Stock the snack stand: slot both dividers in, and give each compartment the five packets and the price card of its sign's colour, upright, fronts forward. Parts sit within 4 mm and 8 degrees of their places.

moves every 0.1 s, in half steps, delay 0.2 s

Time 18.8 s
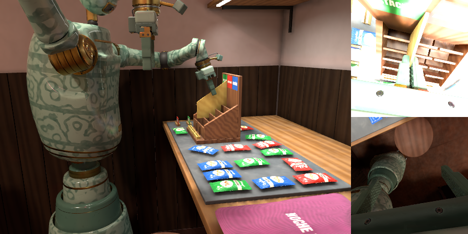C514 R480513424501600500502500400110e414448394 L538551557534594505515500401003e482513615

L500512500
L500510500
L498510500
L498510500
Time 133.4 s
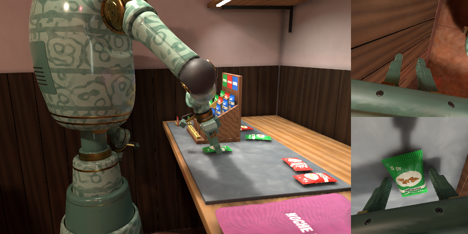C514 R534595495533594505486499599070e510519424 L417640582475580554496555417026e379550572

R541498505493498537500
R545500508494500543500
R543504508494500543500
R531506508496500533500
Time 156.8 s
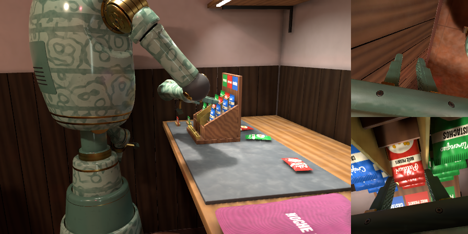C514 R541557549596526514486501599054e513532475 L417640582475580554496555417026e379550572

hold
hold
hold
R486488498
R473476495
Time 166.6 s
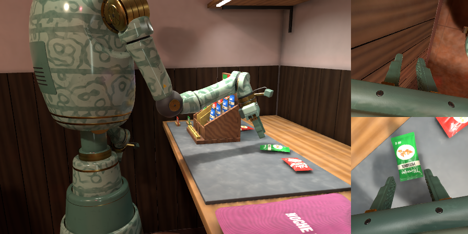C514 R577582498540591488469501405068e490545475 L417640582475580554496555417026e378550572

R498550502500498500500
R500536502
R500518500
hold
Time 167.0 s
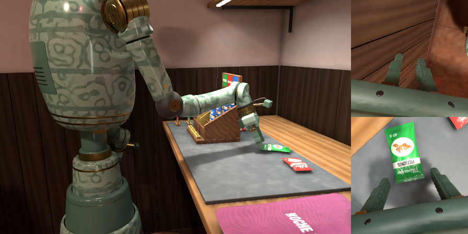C514 R577592498540591487470499405075e490546473 L417640582475580554496555417026e378550572

hold
R498500500500500500477
hold
hold
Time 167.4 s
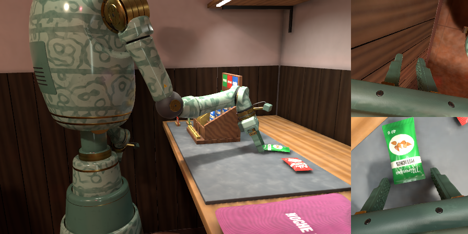C514 R577595498540591487470500404075e490546472 L417640582475580554496555417026e378550572

hold
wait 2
R500482500498494498500
R500460500496486497500e498502488
R500432500489478493500e496502482
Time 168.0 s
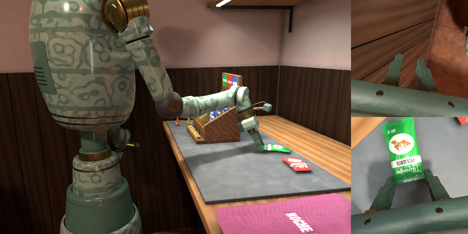C514 R577595498540591487471500404054e490546472 L417640582475580554496555417026e378550572

R498412498484470488500
R496388499477460479500
R492372499470454470500
R486362500461452463500e497500448
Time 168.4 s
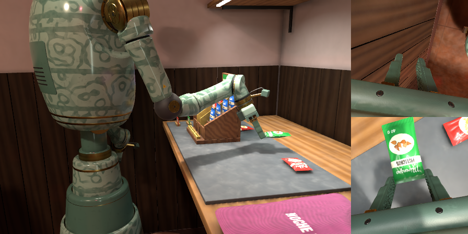C514 R577583498546588488485494401054e489546469 L417640582475580554496555417026e379550572

R482362502454452458500e506496439
R475362507448454454500e516490435
R466362515441456451500e524482436
R454368522435458452500e532478449
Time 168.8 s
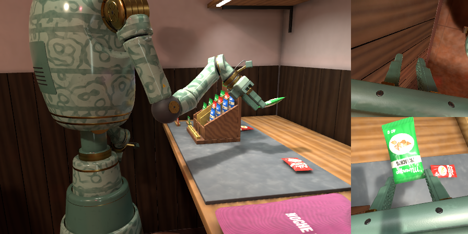C514 R574552498574566487516463408054e488547459 L417640582475580555496555417026e379550572

R444376532430462455500e538476465
R432390547422464462500e541480493
R421406561419468468500e539484521
R413438574417470479500e529494549
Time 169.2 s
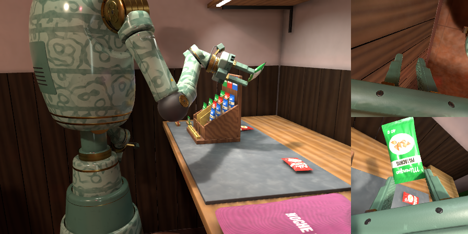C514 R565528502592537488521426436054e494543449 L417640582475580555496555417026e379550572

R407464587414472489500e516502573
R406494595411472500500e501506587
R414516598412474506500
R420538597411472512500
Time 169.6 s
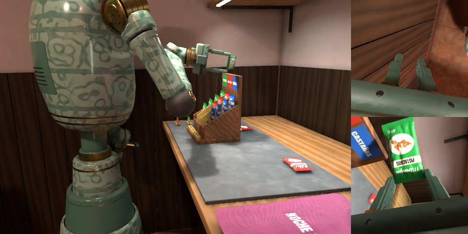C514 R545514520599516495516401502054e499542458 L417640582475580555496555417026e379550572

R426554596411468516500e453516575
R433564591416466517500e452512561
R437572589416464517500
R442576584417460515500
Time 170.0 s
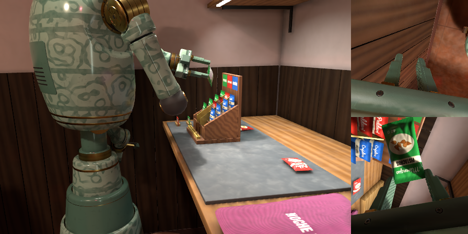C514 R529523539597525503518424563054e494544475 L417640582475580554496555417026e379550572

R452578577423458514500
R462572565431462511500
R472558550444468507500
R484542532460476503500
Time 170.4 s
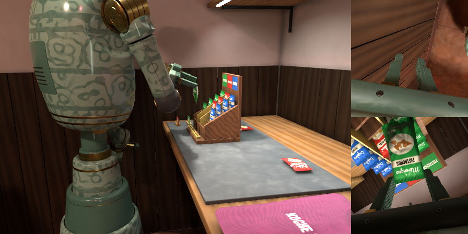C514 R518539556592539510501473596054e488544485 L417640582475580554496555417026e379550572

R496526517476484499500
R501512506488490500500
R500504502
hold
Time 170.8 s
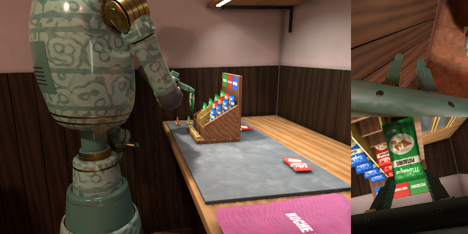C514 R516546562590543512487498599054e490542489 L417640582475580554496555417026e379550572

hold
R510508503
R523520505
R533530508
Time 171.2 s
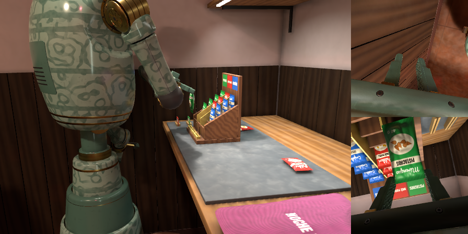C514 R516547562589543513485500599054e491541489 L417640582475580554496555417026e379550572

R537536507498500500500
R529542506e528486500
R517546504500500500500
R504548501
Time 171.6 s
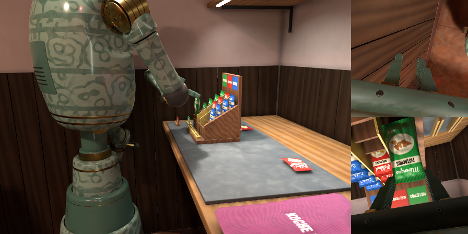C514 R523554563589543512486501599054e496539489 L417640582475580554496555417026e379550572

R500548500
R498544500
R498536500
R498520500
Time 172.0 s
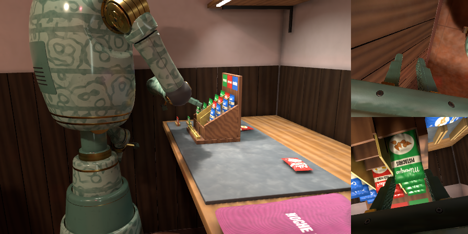C514 R524564564589543513486500599054e498538488 L417640582475580554496555417026e379550572

hold
hold
hold
R500500500500500500500
hold
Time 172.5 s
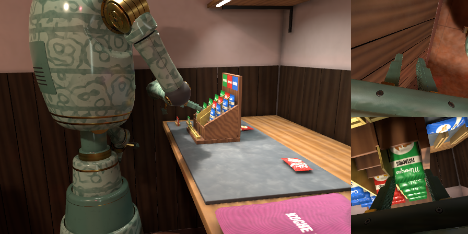C514 R524567564590543513486500599054e497538489 L417640582475580554496555417026e379550572

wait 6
R500500500500500500504
hold
hold
hold
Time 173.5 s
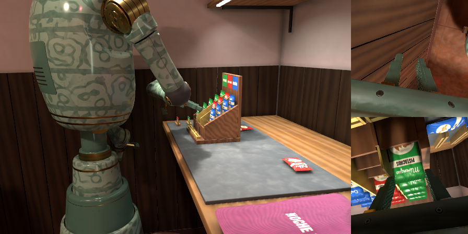C514 R524567564590543513486501599055e497539489 L417640582475580554496555417026e379550572

hold
hold
R488488498
R477476495500500502500
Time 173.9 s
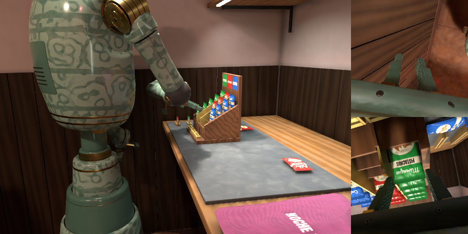C514 R524567564590543513486501599058e497539489 L417640582475580554496555417026e379550572

R466462488503502504500
R467454476507504505500
R481450448516508512500
R505450417523514521500
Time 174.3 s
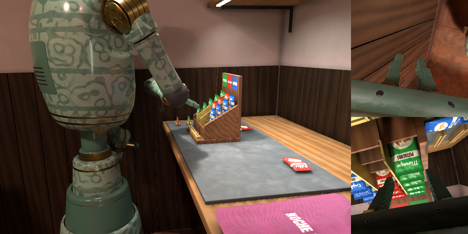C514 R520563563589544513486500599058e495540488 L417640582475580554496555417026e379550572

R530460391530522530500
R545470381533526536500e496514396
R555484378535530538500e496506396
R563494379536536542500e493500398
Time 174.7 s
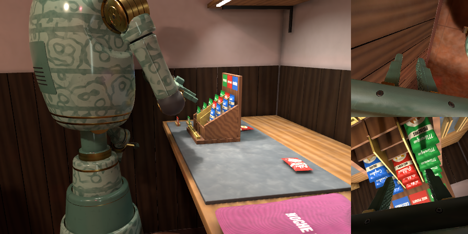C514 R518554551584552513493486599058e491545474 L417640582475580554496555417026e379550572

R570510386534540544500
R574520389532544546500
R579532393528546547500
R580536401524546543500
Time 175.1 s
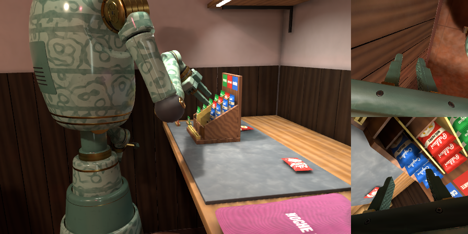C514 R532552524566574512527462589058e491545453 L417640582475580554496555417026e379550572

R585540406520546542500
R586542406515546540500
R588540406511544537500
R588538406506542531500e540480497
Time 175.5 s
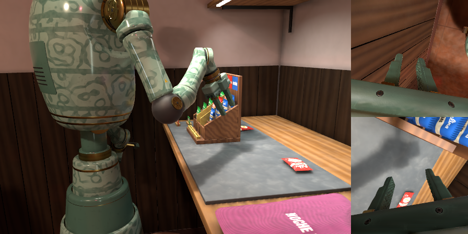C514 R548560503542590509565463566058e490543443 L417640582475580554496555417026e379550572

R588536406504540528500e547476502
R588536406501540526500e553472505
R590532405499538524500e562464508
R590532405499536522500e568456511
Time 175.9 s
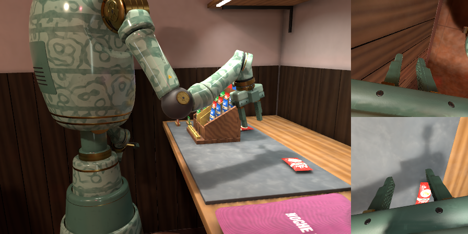C514 R566568483521598506589478540058e498539442 L417640582475580554496555417026e379550572

R583530412496532519500e569450515
R572528422496526515500
R553522443495518509500
R534516463495512505500
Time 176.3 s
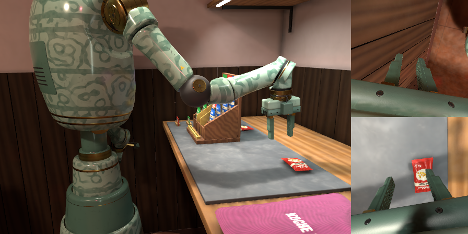C514 R584575464505600503599495515058e512530444 L417640582475580554496555417026e378550572

R516508482
hold
hold
R502510502498500498479
